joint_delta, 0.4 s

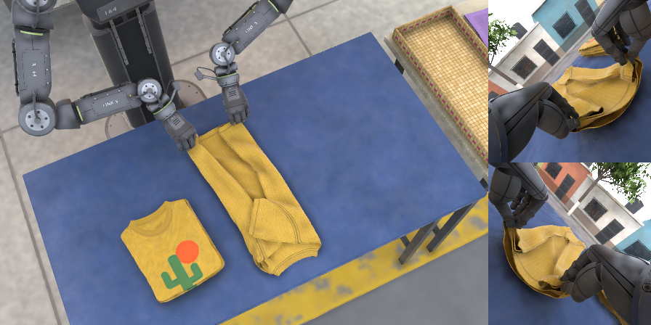R joints 35 33 -85 116 -13 -71 79, 420 -21 840, 24 7 -97, 94 23 25, 0, tips 10 27 102, 17 34 102, 4 35 103, -11 38 102, -24 39 92. L joints 46 50 -97 121 -13 -61 90, 421 115 840, 25 -6 -97, -94 23 -26, 0, tips 13 -26 103, 18 -37 104, 4 -33 103, -11 -38 102, -23 -40 92. Torso joints 788. Base. Camera 1179 -230 2268, -40 19 -90, 51 86 -4

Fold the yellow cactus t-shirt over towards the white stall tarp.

R530503502513524490495500t508534481i497482487m501491494r500500500l500501500 L520511512513520502486500t505463478i497520487m501508495
